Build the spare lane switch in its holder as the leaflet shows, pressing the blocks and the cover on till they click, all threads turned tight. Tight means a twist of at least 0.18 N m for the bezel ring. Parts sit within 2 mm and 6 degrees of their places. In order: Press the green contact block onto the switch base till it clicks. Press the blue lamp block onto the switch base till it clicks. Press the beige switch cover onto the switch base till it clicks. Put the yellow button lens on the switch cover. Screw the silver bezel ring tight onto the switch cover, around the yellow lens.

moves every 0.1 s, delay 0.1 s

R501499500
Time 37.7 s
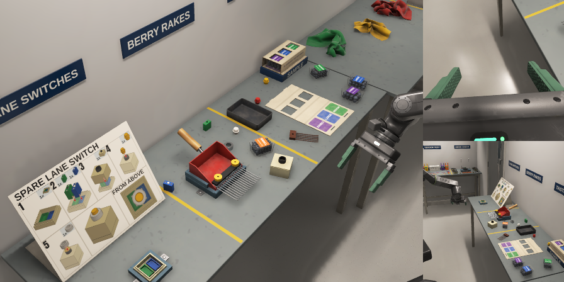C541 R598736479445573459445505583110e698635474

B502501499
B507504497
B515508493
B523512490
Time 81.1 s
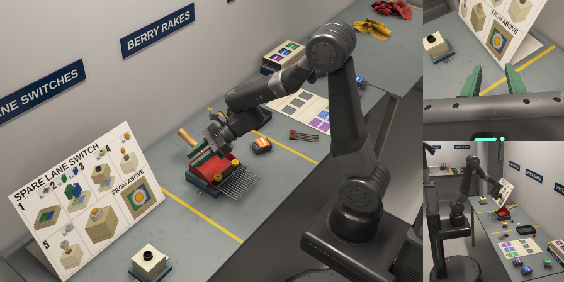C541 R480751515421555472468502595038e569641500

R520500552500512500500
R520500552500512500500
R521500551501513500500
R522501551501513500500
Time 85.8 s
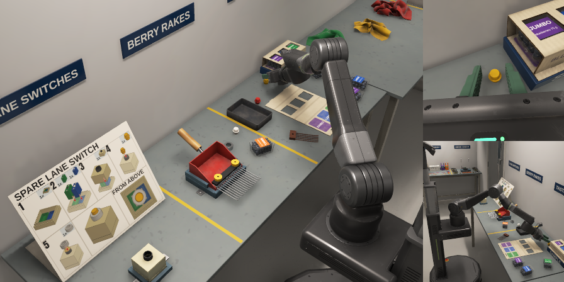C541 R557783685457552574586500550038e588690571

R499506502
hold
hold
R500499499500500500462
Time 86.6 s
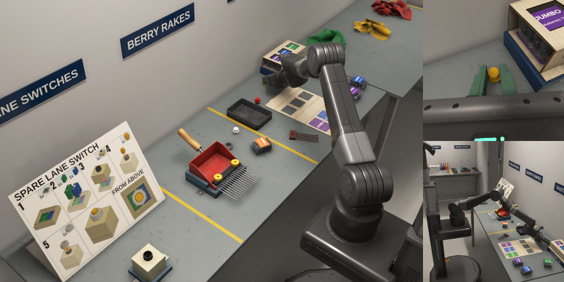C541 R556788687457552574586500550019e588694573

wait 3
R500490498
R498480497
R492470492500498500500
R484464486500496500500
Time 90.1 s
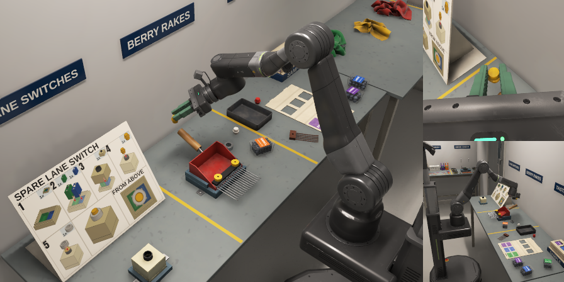C541 R462744558416551479476499597018e560651518

R492507444500485500500
R494508444500485499500
R496509444500485499500
R497510444500485500500
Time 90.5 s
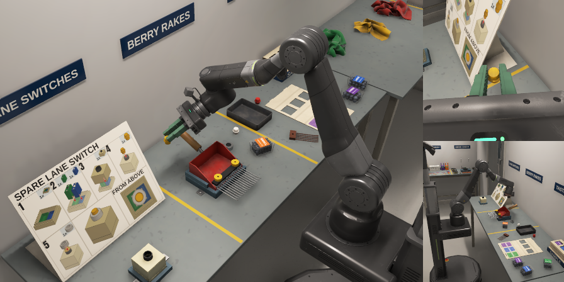C541 R457747533423551462455499589018e555651512

R498511444499485500500
R499511444499486499500
R500511444500486499500
R501512445500486500500
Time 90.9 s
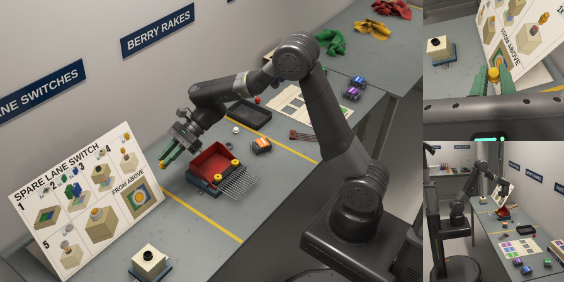C541 R456752509434552446436500577018e549652506

R502512445500486500500
R502511446500486500500
R502512446500486500500
R502512447499486500500
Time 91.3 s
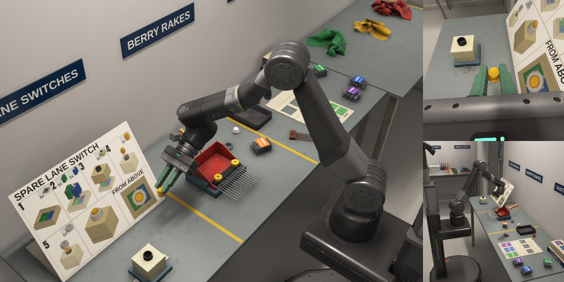C541 R456757484447552433422500562018e543654499

R503510452499488501500
R503509459500490501500
R503507469500492500500
R503504479500494500500
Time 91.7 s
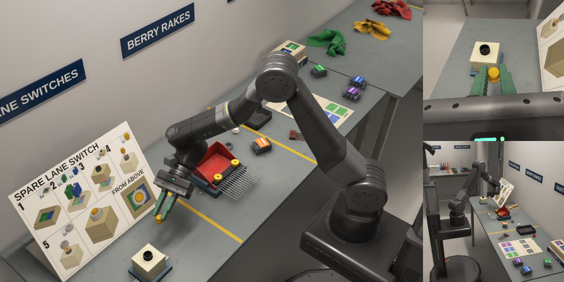C541 R457762463460552424411500547018e536658491

R502501490
hold
hold
hold
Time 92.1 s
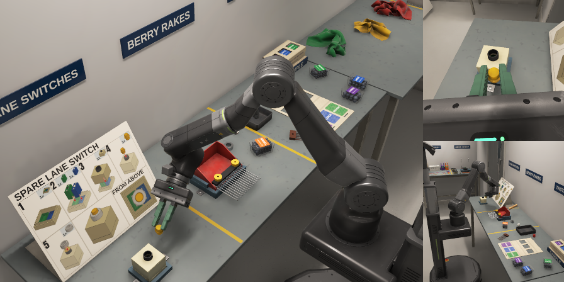C541 R457764457464552422409500542018e535659488

hold
R502499501
R503499502
hold
hold
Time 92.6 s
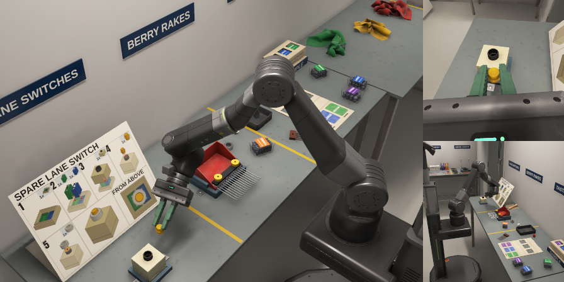C541 R457764458464552422409500542018e535659489

hold
R499499495
R496500489
R493500481
R490500476
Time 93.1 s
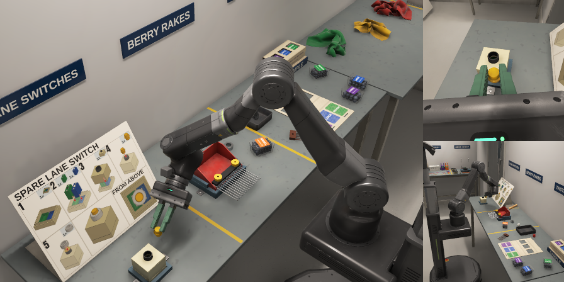C541 R456764454464552422409500542018e534659487

R489501474
R490501474
R492501479
R496501486
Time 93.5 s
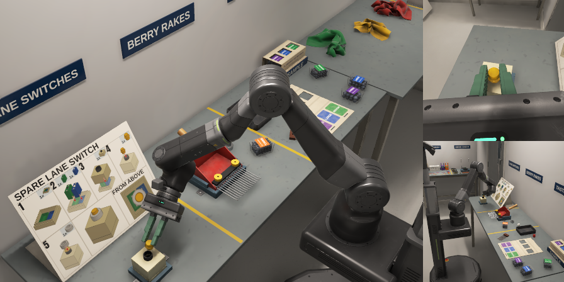C541 R451765443465552422409500542018e532661481

R498501494
R500502499
R501503500
R502504500
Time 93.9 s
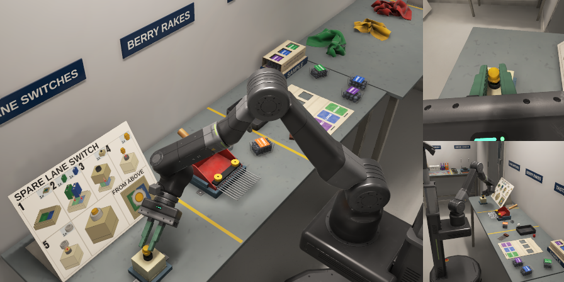C541 R449766441464552422409500542018e530662479

R502505500
R502505501
hold
hold
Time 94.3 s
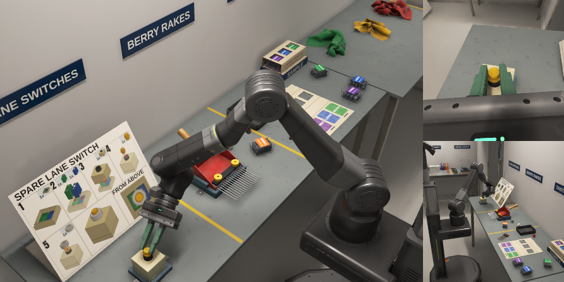C541 R450769441464552422409500542018e529663480

hold
R501501500
R501503500
R501503500
R501502500
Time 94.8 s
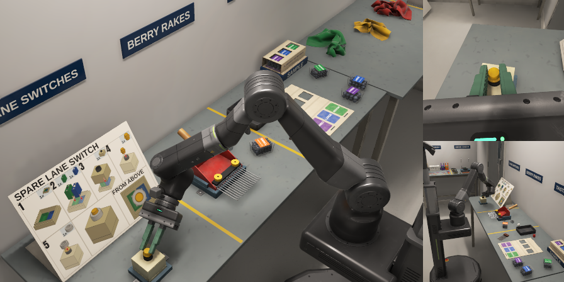C541 R450769441464552422409500542018e528664480

R501501500
R501500500499500500513
hold
hold
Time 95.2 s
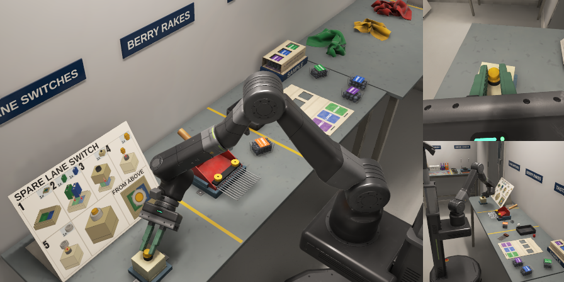C541 R450770441464551422409500542018e528665480

hold
hold
hold
hold
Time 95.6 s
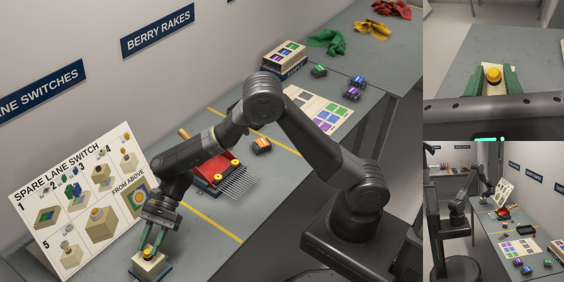C541 R449770441464551422409501542031e528665480

hold
R502491502
R503482505500500501531
R507474513501500500500
R510470523502501499500
R515473534502502499500
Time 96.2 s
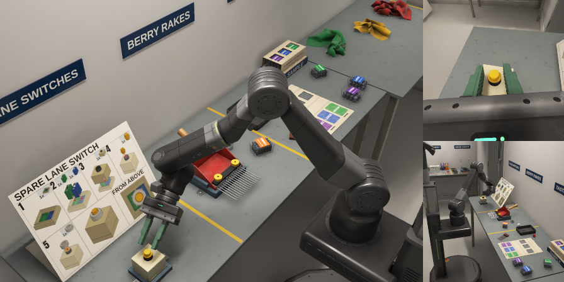C541 R451764443464552422409500542034e532661481

R519481542502502499500
R521487547503502498500
R522490547504503498500
R523491547505503498500
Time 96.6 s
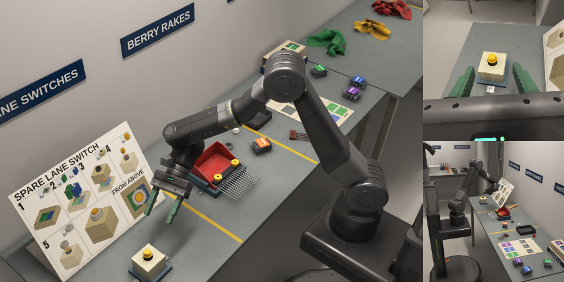C541 R458755461463555425411501545062e542653488

R523492548506503497500
R523493549506503496500
R523495548507503496500
R523495549508503496500
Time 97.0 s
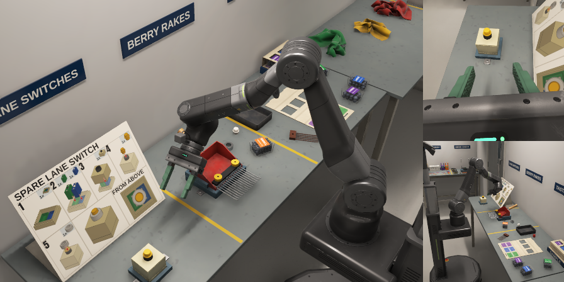C541 R468752482462563432413501549062e551648494

R523495549509503495500
R523497549509503494500
R523498549510503494500
R524498549511503494500
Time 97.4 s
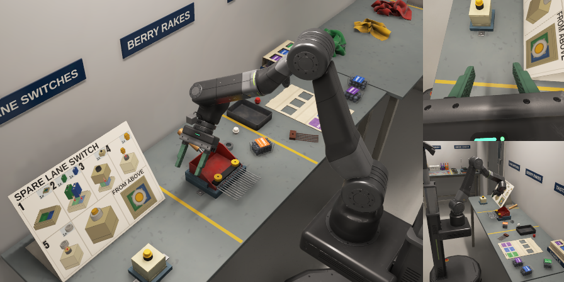C541 R477750504464573442415501553062e558645499

R525499549511504494500
R525501550511504493500
R524503550512503492500
R524505550513503492500
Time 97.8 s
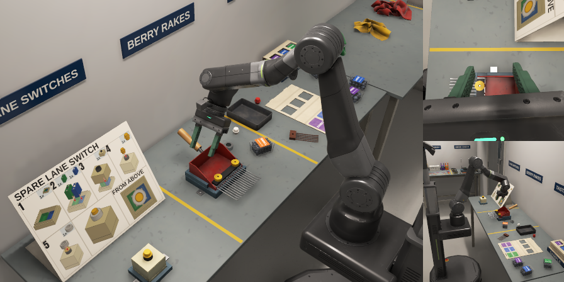C541 R488750526469584456418500558062e563644503

R524507550513503492500
R524511550513503491500
R523516549514503490500
R522520547513503490500
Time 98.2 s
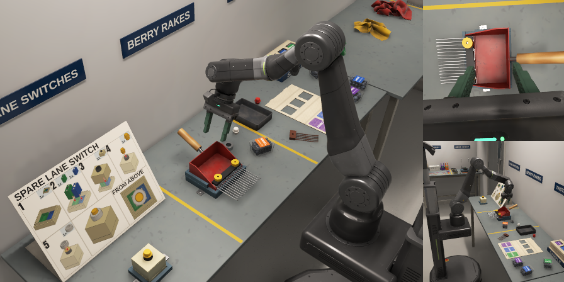C541 R499753548479594474421499562062e564645507

R521524545512502490500
R519529542512501490500
R516532538511501491500
R512533527508501494500
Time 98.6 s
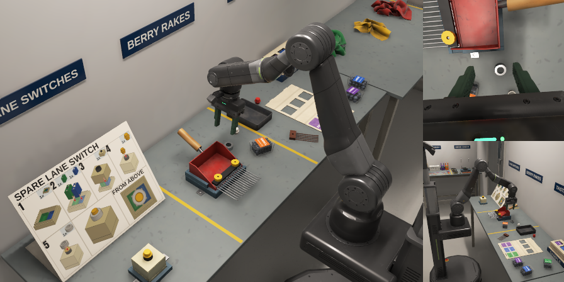C541 R508764568493599492423500564062e559650515

R507532517505500496500
R504525508
R501517502
R501508499501500500500
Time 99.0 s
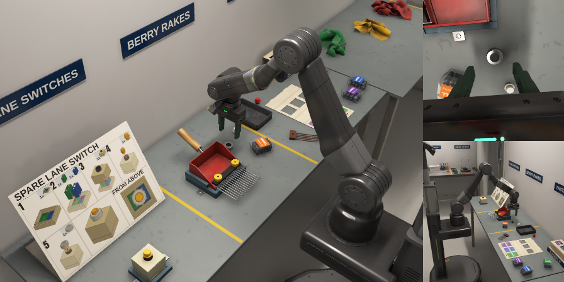C541 R512777577500600499423500564062e553656521

R500502499
hold
hold
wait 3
R500500499
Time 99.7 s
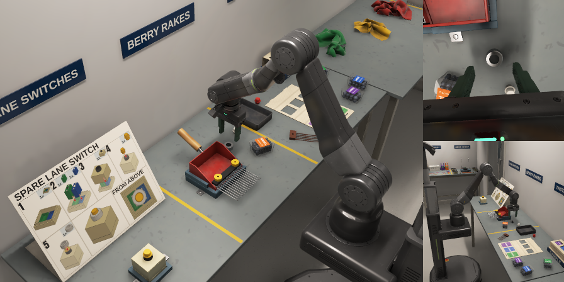C541 R512779577500600500423500564062e552657522

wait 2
R501499499
hold
R500503499
R500510500
R501519500
R501526500
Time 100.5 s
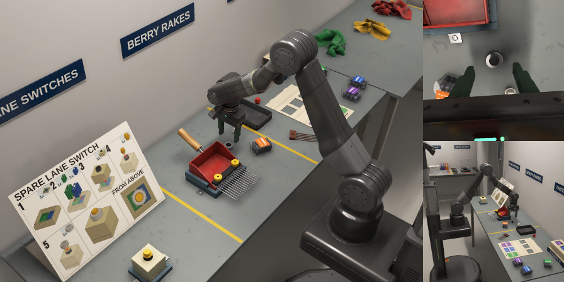C541 R511781577500600500423500564062e551658523

R501525500
R501519500
R500511500
hold
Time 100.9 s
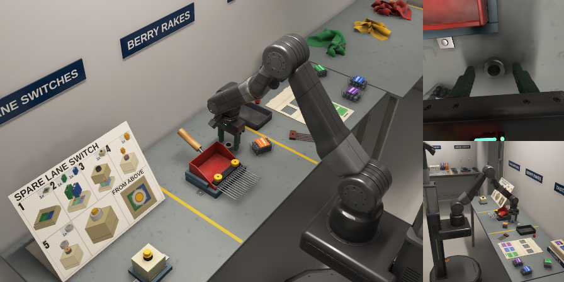C541 R512792577500600500423500564062e547664526

hold
R501499499500500500460
R501499499500500500460
R501499500500500500460
hold
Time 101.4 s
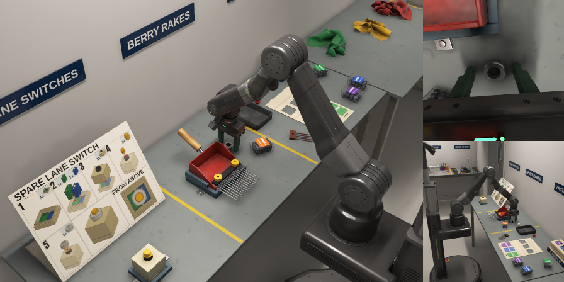C541 R512793577500600500423500564062e546664527

R500499499500500500460
R500499499500500500465
hold
hold
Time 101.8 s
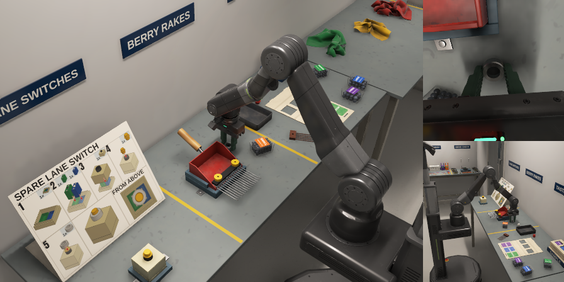C541 R511793577500600500423500564035e546664527

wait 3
R501490499
R501479499500499500500
R501466497501494500500
R501457495501488500500
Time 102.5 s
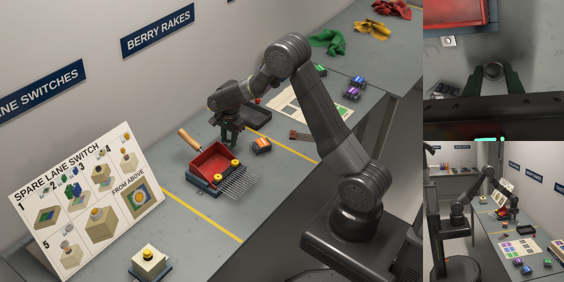C541 R512787577500600500422500563035e548662525

R502456492502481500500
R502462489502476499500
R501469486502475499500
R499474484501475499500
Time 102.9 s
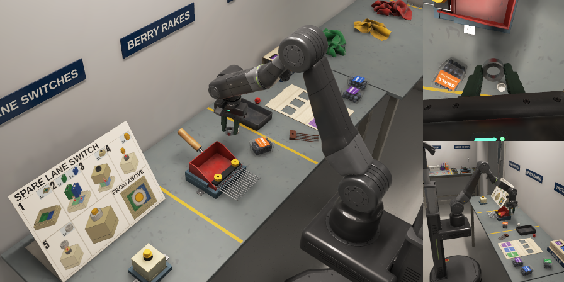C541 R512769573500600503407499536035e556652517

R497479481501475499500
R495482478500474499500
R492486475500474499500
R490489472499474499500
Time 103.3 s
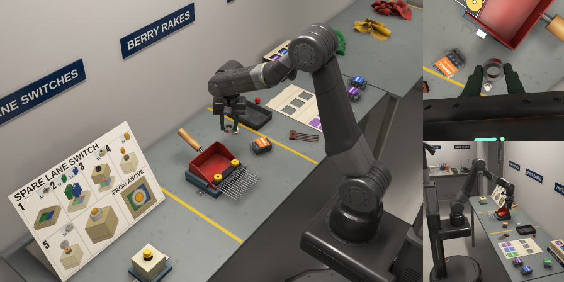C541 R510760564500600504400500498035e560647509

R488492469499474499500
R486493468499474500500
R485495467498474500500
R485496466498474499500
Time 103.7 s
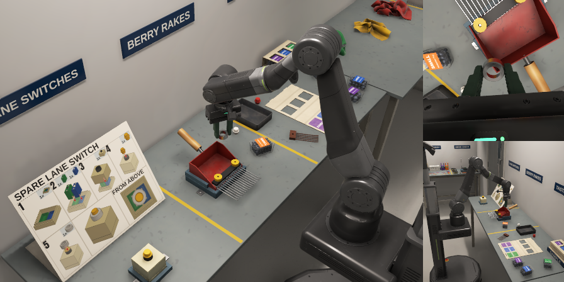C541 R504757551500600503409501459035e561644501

R484497466499474499500
R484498466499474500500
R484498467499474500500
R484498467499474499500
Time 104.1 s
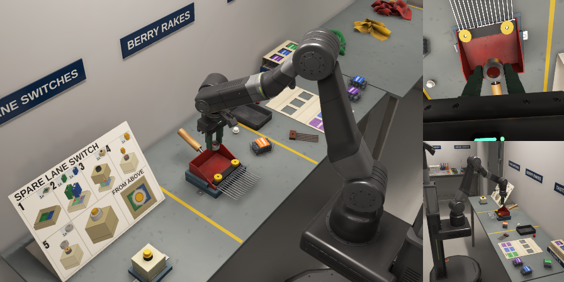C541 R497756536500600501432501426035e560643495

R484498466499474499500
R483499466499474500500
R483499466499474500500
R483499466499474500500
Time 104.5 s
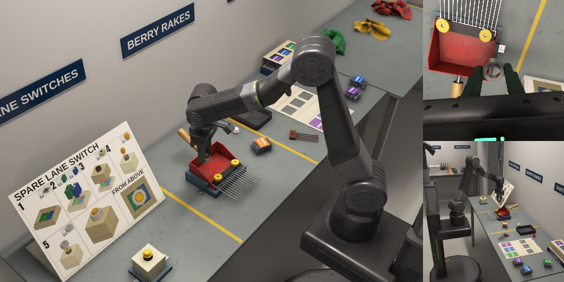C541 R489756521501600500467501406035e557644489

R484500466499474500500
R484500465500475500500
R483500465500475500500
R483500465499474500500
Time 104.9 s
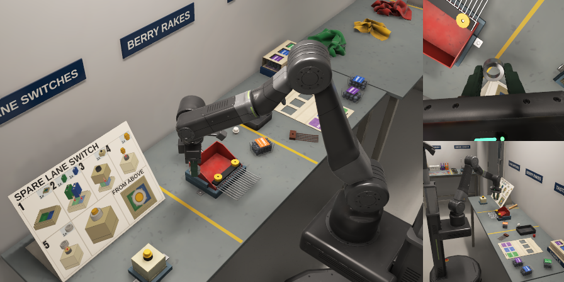C541 R481756506502600501506500400035e554645483

R483501465499474500500
R484501464500474500500
R484500464500474500500
R483500465499474500500
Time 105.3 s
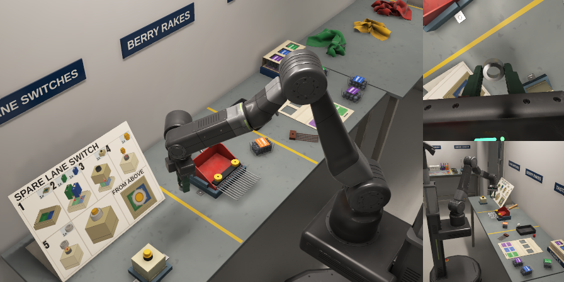C541 R473757490502600501545500411035e549648476

R483501465499474500500
R484501464500474500500
R484501464500474501500
R483501464499474501500
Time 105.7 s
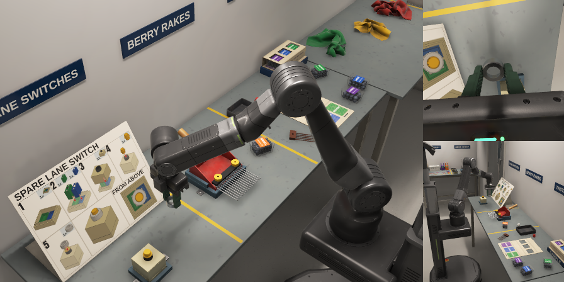C541 R465758474502600501576499435035e544651469

R484501464499474500500
R484501463499474500500
R484501463499474501500
R485501464499475501500
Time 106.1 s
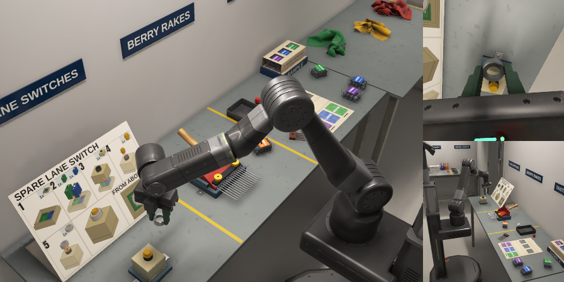C541 R457758458501600501596499471035e539656462

R486500468499478501500
R489500473499481501500
R492500480499485501500
R495500486500490501500
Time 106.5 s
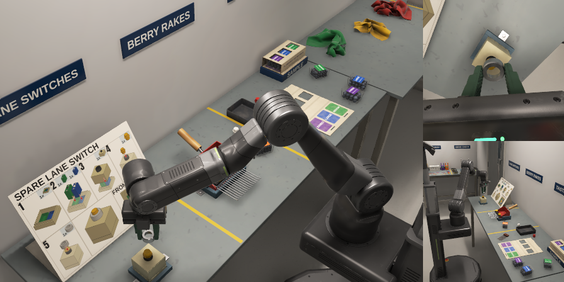C541 R451759444500600500600500503035e535661455

R498500493500495500500
hold
R501499500
hold
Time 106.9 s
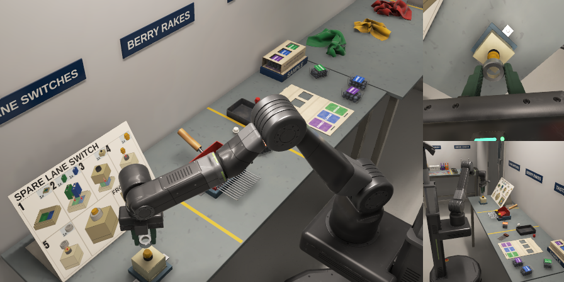C541 R450759442500600500600500509035e534662453

R501500500
R502505501
R502511501
R501517501499500500500
R501521500
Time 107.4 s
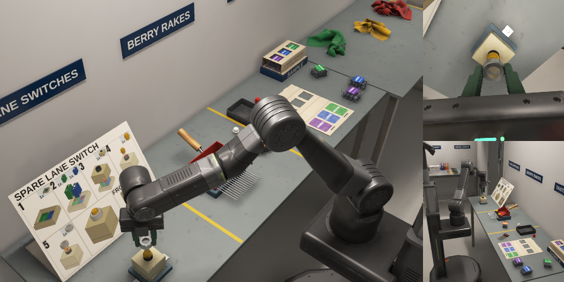C541 R450762442500600500600500509035e533663453

R501519500
R501515500
R502510501
R502505501
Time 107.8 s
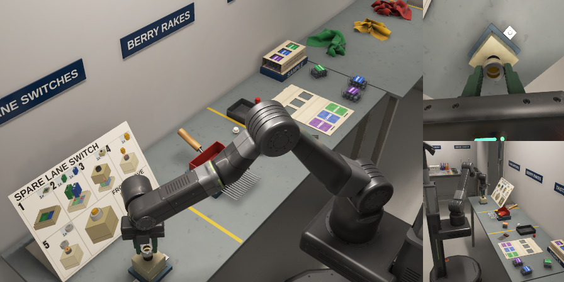C541 R450770442501600499600500509035e530666452

R501503500
R501504500
hold
hold
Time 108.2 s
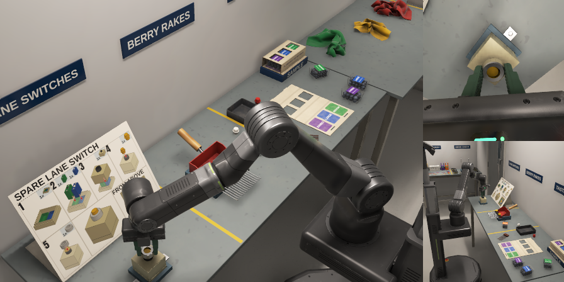C541 R450772442500600499600500509035e530667452

R501500500
R501496500
R501494500
R501493500
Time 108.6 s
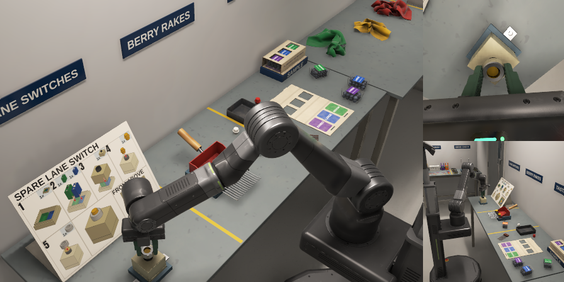C541 R450771442500600499600500509035e530667452

hold
hold
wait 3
R502499501
hold
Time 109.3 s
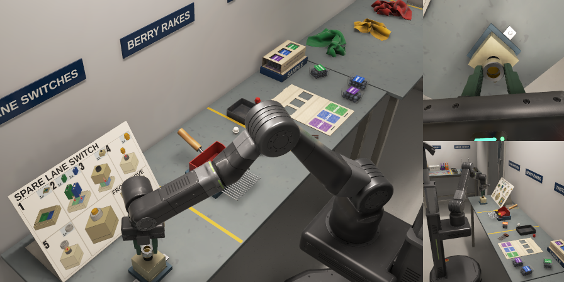C541 R450770442500600499600500509035e530666452

hold
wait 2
R501499500499500500500
hold
hold
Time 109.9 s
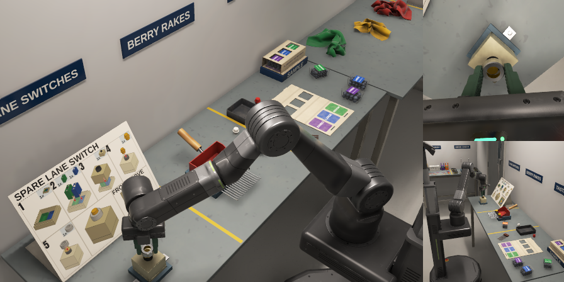C541 R450770442501600499600500509035e531666452

R501500500
R501502500
R501503500
R501504500
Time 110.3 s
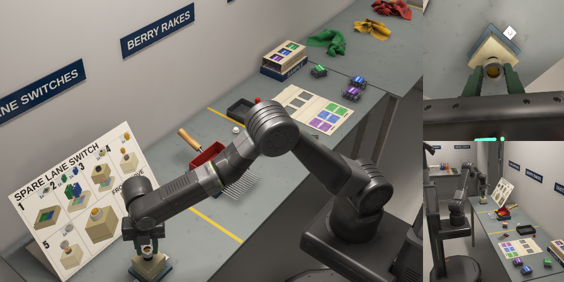C541 R450771442501600499600500509035e530666452

R501504500
R501504500
hold
hold
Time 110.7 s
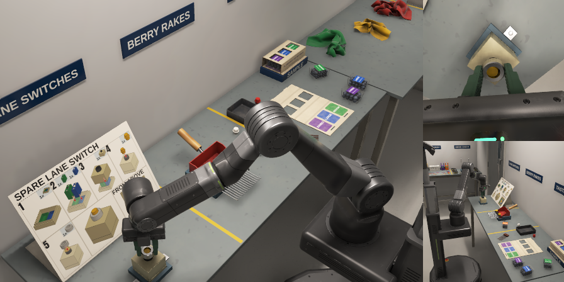C541 R450772442500600498600500509035e530667452

R501496501
R501488501
R501482500
R502482500
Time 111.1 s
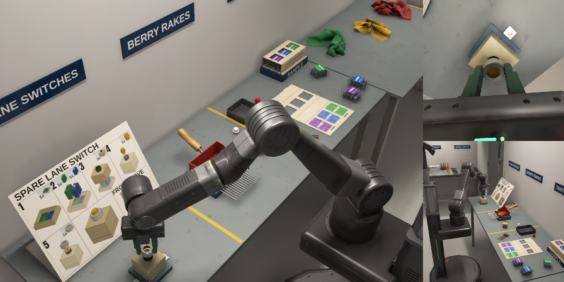C541 R450769442501600499600500509035e531666452

R501489500
hold
hold
hold
R501500500499500500500
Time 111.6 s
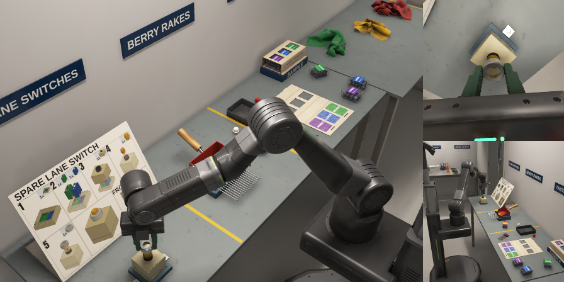C541 R450766442501600499600499509035e532664453

R502502500
R501504501
R501506500
R501510500
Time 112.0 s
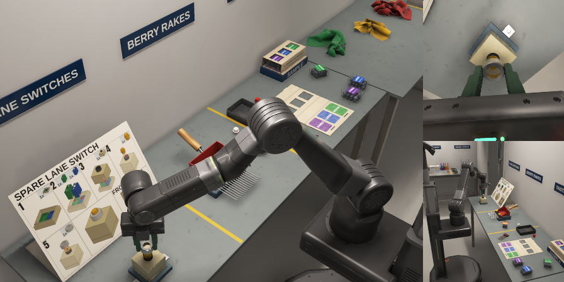C541 R450767442501600498600499509035e532665453

R502512500
R502510500
R501506500
R501504500
